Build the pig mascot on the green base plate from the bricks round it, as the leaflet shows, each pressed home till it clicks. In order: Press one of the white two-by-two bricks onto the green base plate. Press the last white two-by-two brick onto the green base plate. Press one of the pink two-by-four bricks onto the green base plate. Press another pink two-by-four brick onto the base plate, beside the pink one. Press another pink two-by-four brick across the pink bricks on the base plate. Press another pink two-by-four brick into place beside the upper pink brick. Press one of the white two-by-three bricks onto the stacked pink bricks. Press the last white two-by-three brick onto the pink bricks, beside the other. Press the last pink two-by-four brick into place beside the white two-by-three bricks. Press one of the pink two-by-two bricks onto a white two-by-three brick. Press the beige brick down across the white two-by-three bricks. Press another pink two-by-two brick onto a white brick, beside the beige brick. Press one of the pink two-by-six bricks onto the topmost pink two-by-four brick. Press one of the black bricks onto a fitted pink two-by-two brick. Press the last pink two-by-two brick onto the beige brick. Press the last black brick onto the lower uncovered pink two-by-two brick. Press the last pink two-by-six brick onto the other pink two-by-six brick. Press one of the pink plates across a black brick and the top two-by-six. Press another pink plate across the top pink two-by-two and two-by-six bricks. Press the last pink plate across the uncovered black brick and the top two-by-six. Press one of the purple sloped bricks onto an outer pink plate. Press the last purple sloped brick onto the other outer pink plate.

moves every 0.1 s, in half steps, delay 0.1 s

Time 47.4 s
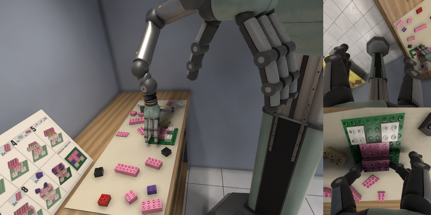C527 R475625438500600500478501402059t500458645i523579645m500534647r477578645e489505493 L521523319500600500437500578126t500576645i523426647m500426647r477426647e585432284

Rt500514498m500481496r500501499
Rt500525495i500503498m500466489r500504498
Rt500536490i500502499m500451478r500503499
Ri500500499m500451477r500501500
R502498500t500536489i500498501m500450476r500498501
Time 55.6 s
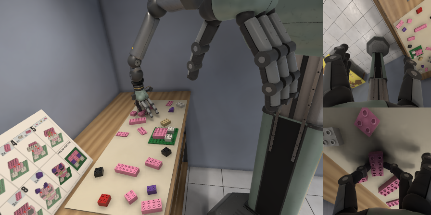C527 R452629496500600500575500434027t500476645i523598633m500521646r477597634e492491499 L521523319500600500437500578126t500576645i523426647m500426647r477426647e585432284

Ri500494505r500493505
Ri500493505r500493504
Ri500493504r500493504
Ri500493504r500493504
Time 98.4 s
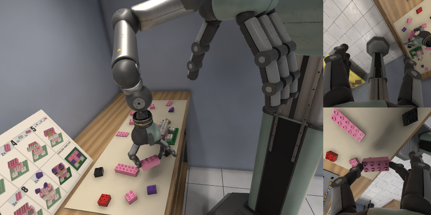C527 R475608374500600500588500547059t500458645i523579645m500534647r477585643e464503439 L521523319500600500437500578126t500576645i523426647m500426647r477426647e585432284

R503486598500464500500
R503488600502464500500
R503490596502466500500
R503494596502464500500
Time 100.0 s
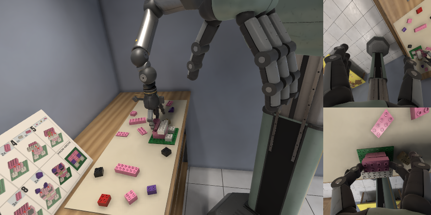C527 R475614440500600501523499597059t500458645i523579645m500534647r477585643e488493495 L521523319500600500437500578126t500576645i523426647m500426647r477426647e585432284

R504500502
hold
hold
Rt500513498i500500499m500481496r500501499
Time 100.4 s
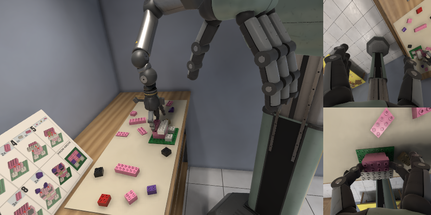C527 R476615440500600500523500597059t500458645i523579645m500534647r477585643e488493495 L521523319500600500437500578126t500576645i523426647m500426647r477426647e585432284

Rt500525495i500503498m500466489r500503498
Rt500536490i500502499m500451478r500502499
Ri500501500m500451477r500499500
Rt500536489i500498501m500450476r500498501
Rt500536489i500497501r500499500
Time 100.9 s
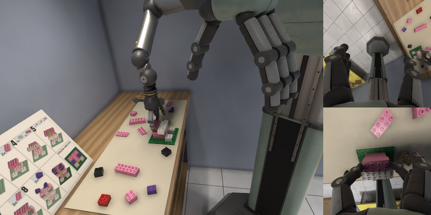C527 R476615440500600500523500597056t500460645i523581644m500534646r477585642e488493495 L521523319500600500437500578126t500576645i523426647m500426647r477426647e585432284

Rr500497501
hold
Rr500495502
Rr500495502
hold
R506500496
R508502494500498500500
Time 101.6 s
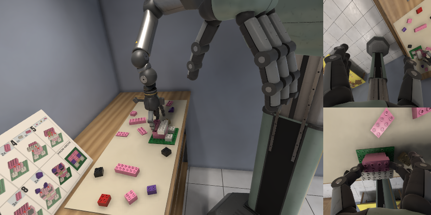C527 R476615440500600500523500597056t500460644i523578645m500534646r477578645e488493495 L521523319500600500437500578126t500576645i523426647m500426647r477426647e585432284

R508502496
R506502498
R504504498
R502504500
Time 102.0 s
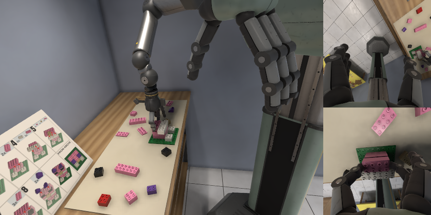C527 R477616439500600500522500597056t500460644i523578645m500534646r477578645e487494494 L521523319500600500437500578126t500576645i523426647m500426647r477426647e585432284

R502506500
R502512500
R502514500
R502518502
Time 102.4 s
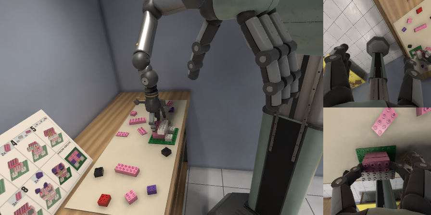C527 R477617439500600500522500597056t500460644i523578645m500534646r477578645e486494493 L521523319500600500437500578126t500576645i523426647m500426647r477426647e585432284

R504522502
R502522502500500500500
hold
hold
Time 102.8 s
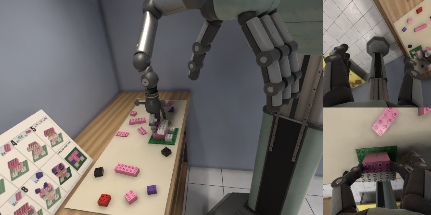C527 R477618439500600500522500597056t500461644i523578645m500535646r477578645e486495493 L521523319500600500437500578126t500576645i523426647m500426647r477426647e585432284

hold
R504514502t500526494m500459486
R504508502t500509499m500485498
R502504504t500499500m500500501
R504500504
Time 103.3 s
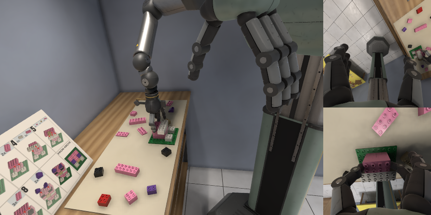C527 R477618439500600500522500597057t500461644i523578645m500536646r477578645e486495493 L521524319500600500437500578126t500576645i523426647m500426647r477426647e585432284

R504496502m500500501
R504492502t500500499m500500499
R504486500t500498500m500502499
R504482500t500493500i500508496m500507499r500508496
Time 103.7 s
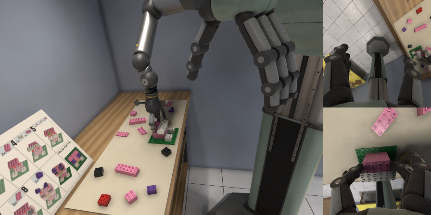C527 R477618439500600500522500597061t500459644i523578645m500538647r477578645e487494493 L520523319500600500437500578126t500576645i523426647m500426647r477426647e585432284

R502478500t500492501i500514493m500508500r500514493
R502476500t500491502i500523486m500500501r500523485
R502478498t500501501i500514491m500486499r500514491
R502484500t500495500i500511491m500501500r500512491
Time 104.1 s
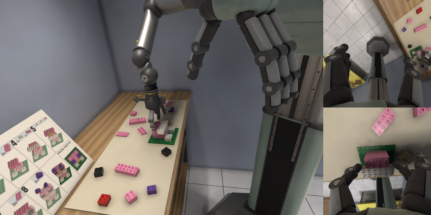C527 R477613439500600500522500597074t500452644i523591638m500544646r477591638e488493495 L521523319500600500437500578126t500576645i523426647m500426647r477426647e585432284

R502490500t500500499m500504500
Rt500501500
Rt500504500m500504500
hold
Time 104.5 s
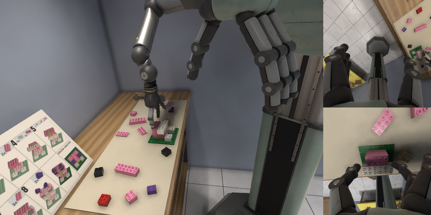C527 R477611439500600500522500597075t500450645i523602630m500543646r477603629e489492496 L521523319500600500437500578126t500576645i523426647m500426647r477426647e585432284

Rm500498500
R502486510500498500500t500505500m500495500
R499474526500496500500t500505500
R496470552500494500500t500505500m500495500
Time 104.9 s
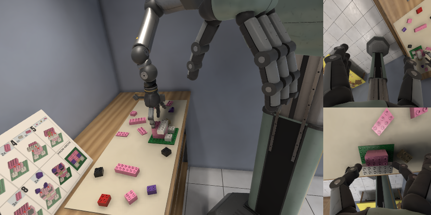C527 R477610440500600500522500598071t500454645i523602629m500543646r477603629e490492497 L521523319500600500437500578126t500576645i523426647m500426647r477426647e585432284

R492472576500492500500t500505500e564480550
R489480594500490500500t500501500e572482552
R487488602500488500500t500508500i500498502m500488499r500498501
R487492606500486500500t500501500i500501500m500499500r500499500
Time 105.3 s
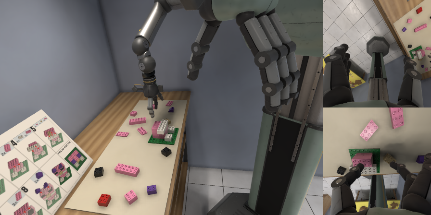C527 R474605455500600500516500599062t500459645i523602629m500538646r477603629e503487507 L521523319500600500437500578126t500576645i523426647m500426647r477426647e585432284

R485496605500486500500t500504500i500500501m500495500
R487502606500488500500t500499500i500501499m500505501r500502499e547488523
R487506606500488500500
R487510604500486500500m500504500
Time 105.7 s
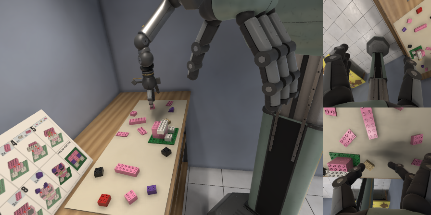C527 R471605479500600500506500600054t500462645i523602630m500534646r477602629e515483513 L521523319500600500437500578126t500576645i523426647m500426647r477426647e585432284

R487516606500486500500
R487524602500488502500
R487530594502490502500
R490536574502490500500e455498479
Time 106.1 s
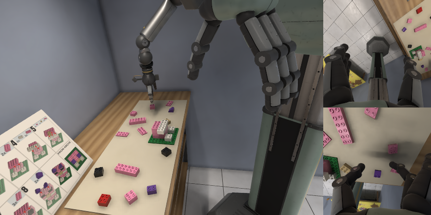C527 R468609502500600499496501600059t500461645i523603629m500537647r477603629e517481514 L521523319500600500437500578126t500576645i523426647m500426647r477426647e585432284

R494540552500492502500e445500474
R499534528e459508479
R500522510e478510489
R504510502e484508491
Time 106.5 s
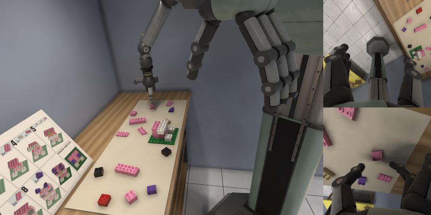C527 R466617514500600499490501600059t500461645i523603629m500537647r477603629e508482510 L520523319500600500437500578126t500576645i523426647m500426647r477426647e585432284

R504502500e490502494
Re496504498
hold
hold
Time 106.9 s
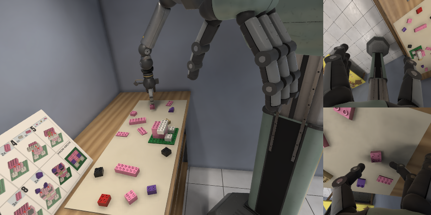C527 R466619515500600500490500600059t500461645i523603629m500537647r477603629e507482509 L521523319500600500437500578126t500576645i523426647m500426647r477426647e585432284

hold
hold
R500512496t500502500m500498500
R496528494t500505500m500495500
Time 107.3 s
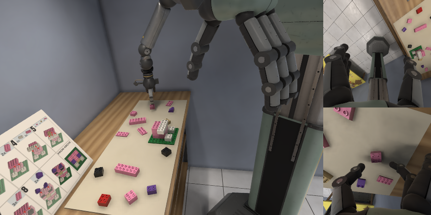C527 R466619515500600500490500600059t500461645i523603629m500537647r477603629e507482509 L521523319500600500437500578126t500576645i523426647m500426647r477426647e585432284

R496536496t500509500m500491500
R500536498t500511500m500489500
R502526498t500512500m500488500e471516479 Le498500502
R502514500t500512500m500488500
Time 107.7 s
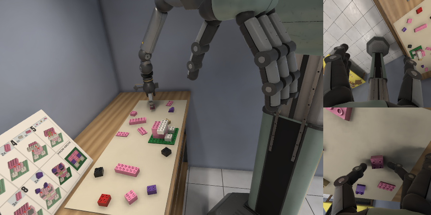C527 R465627514500600499490501600045t500467645i523603629m500530647r477603629e501487506 L521523319500600500437500578126t500576645i523426647m500426647r477426647e585432284

R506506500t500512500m500489500
Rt500504499i500499501m500495499r500499501
Rt500505498i500494505m500491497r500496503
Rt500507497m500486495r500494505
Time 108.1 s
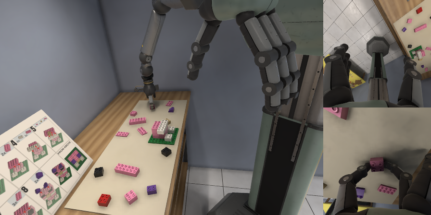C527 R465629514500600500491500600028t500476646i523603629m500522647r477603629e498488504 L521523319500600500437500578126t500576645i523426647m500426647r477426647e585432284

Ri500494505m500487495r500494505
Rt500510497i500494505m500486495r500494505
Ri500494505r500494505
Ri500493505r500493505
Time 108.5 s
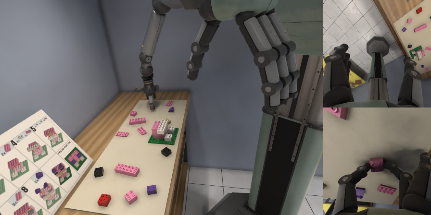C527 R465629514500600500491500600027t500476645i523596634m500521646r477596635e498488504 L521523319500600500437500578126t500576645i523426647m500426647r477426647e585432284

Ri500493504r500494504
Ri500494504
R502494500i500493504r500496503
R502480500i500493504r500496503
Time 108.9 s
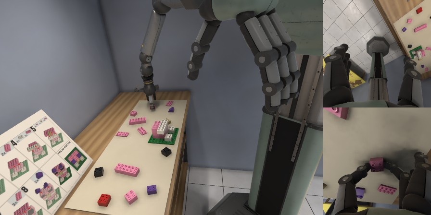C527 R465629514500600500491500600027t500476645i523588640m500521646r477589640e498488504 L521523319500600500437500578126t500576645i523426647m500426647r477426647e585432284

R504464496i500496502r500497502
R509444482500502500500i500497501r500501499
R515430464500504500500i500497501
R522430441500508500500
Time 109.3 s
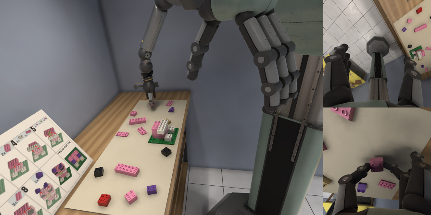C527 R465622512500600500491500600027t500476645i523582643m500521646r477585643e503483507 L521523319500600500437500578126t500576645i523426647m500426647r477426647e585432284

R528438423500512498500i500497501
R529450411500512498500
R529460405500512500500e518488507
R531470403500514500500e510502506
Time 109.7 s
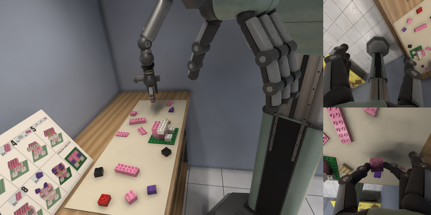C527 R470608496500600500498500600026t500476645i523578645m500521646r477584643e511474511 L521523319500600500437500578126t500576645i523426647m500426647r477426647e585432284

R533476403500514500500e498508500
R535482399500514500500e482514493
R535488399500514498500e472520489
R533494397498514500500e466528485
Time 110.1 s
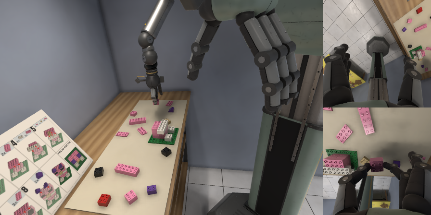C527 R477603475500600501509499600026t500476645i523578645m500521646r477584643e512475511 L521523319500600500437500578126t500576645i523426647m500426647r477426647e585432284

R533502401498512500500
R531510407500512500500
R529518419500512500500
R522526443
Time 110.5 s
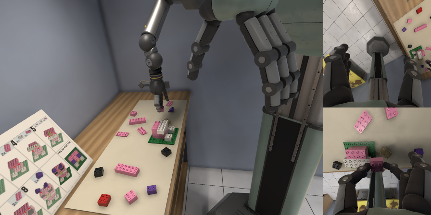C527 R483603453500600500519500598026t500476645i523578645m500521646r477584643e502482506 L521523319500600500437500578126t500576645i523426647m500426647r477426647e585432284

R513530468500504500500
R508526486
R506518496
hold
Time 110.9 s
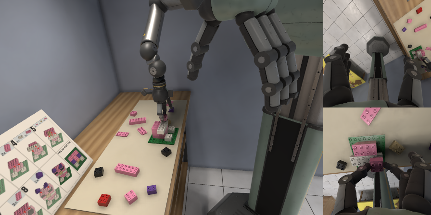C527 R486609445500600500523500597026t500476645i523578645m500521646r477584643e495489501 L521523319500600500437500578126t500576645i523426647m500426647r477426647e585432284

R502500502
hold
hold
Rt500513496i500502500m500482494r500506496
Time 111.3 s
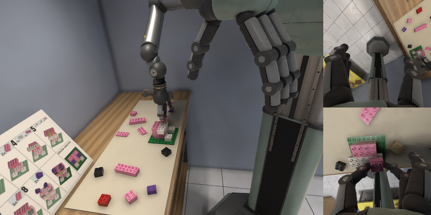C527 R486611445500600500523500597026t500476645i523578645m500521646r477584643e494489501 L521523319500600500437500578126t500576645i523426647m500426647r477426647e585432284

Rt500522491i500504498m500468485r500507495
Rt500532484i500503499m500455472
Rt500532484i500500499m500454471r500505497
Ri500498501r500504498
hold
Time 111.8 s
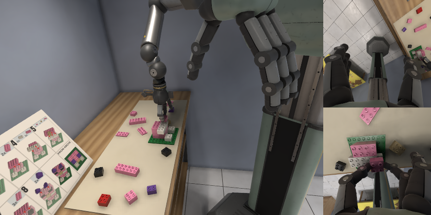C527 R486611445500600500523500597024t500478644i523581644m500520646r477586642e494489501 L521523319500600500437500578126t500576645i523426647m500426647r477426647e585432284

Ri500498501r500501499
hold
Rr500498501
Rr500496502
hold
R502500500r500496502
R502502500500502500500r500496502
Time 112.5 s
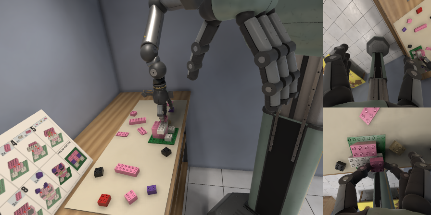C527 R486611445500600500523500597024t500478644i523578645m500520646r477585642e494489501 L521523319500600500437500578126t500576645i523426647m500426647r477426647e585432284

R502502500
R502502500r500496502
R502502500
R502504500
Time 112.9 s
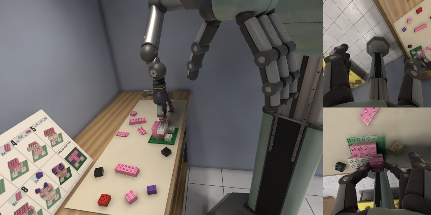C527 R486612445500600500524500597024t500478644i523578645m500520646r477582644e494489500 L521523319500600500437500578126t500576645i523426647m500426647r477426647e585432284

R502508500
R502512500r500498501
R502516500
R502514500
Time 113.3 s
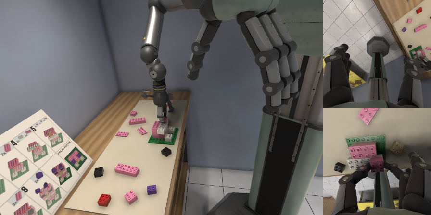C527 R486613445500600500524500597024t500478644i523578645m500520646r477580645e493490500 L521523319500600500437500578126t500576645i523426647m500426647r477426647e585432284

R502512502
hold
hold
R502508502t500516494m500474489
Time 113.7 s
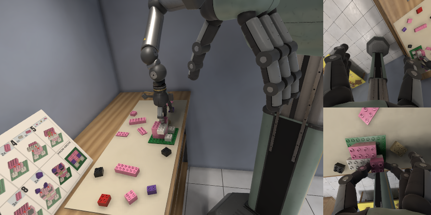C527 R486613445500600500524500597024t500479644i523578645m500521646r477579645e493490500 L521523319500600500437500578126t500576645i523426647m500426647r477426647e585432284

R502504502t500500501m500499500
R502502500t500499500m500500501
R502500500
R504498502t500499500m500499500
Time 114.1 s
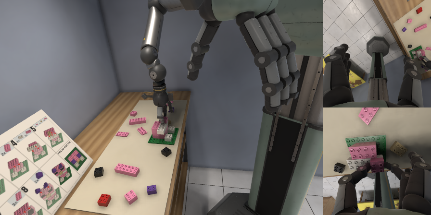C527 R486613445500600500524500597028t500477644i523578645m500523647r477579645e493490500 L521523319500600500437500578126t500576645i523426647m500426647r477426647e585432284

R504494502t500499500m500499499
R504480500t500495500i500502499m500504499r500502499
R502466500t500490500i500512494m500509499r500513493
R502458502500502500500t500486500i500514492m500513499r500517490
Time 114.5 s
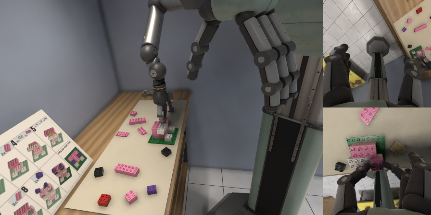C527 R486611445500600500524500597033t500474644i523579644m500525646r477579645e494489500 L521523319500600500437500578126t500576645i523426647m500426647r477426647e585432284

R504456506500506500500t500486500i500514492m500513500r500517489
R503470516500518500500t500487500i500513491m500512500r500512490
R503488528500530500500t500488501i500510492m500511501r500508494
R503498534500536500500t500492500i500508494r500505495
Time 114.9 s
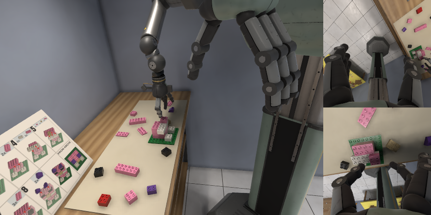C527 R486603447500600500533500594062t500459644i523596634m500539646r477598633e498485504 L521523319500600500437500578126t500576645i523426647m500426647r477426647e585432284

R501502538500536500500t500495500r500504497
R501504538500536500500
R503506536500536502500i500501499e518492511
R503510536500538502500e516496509
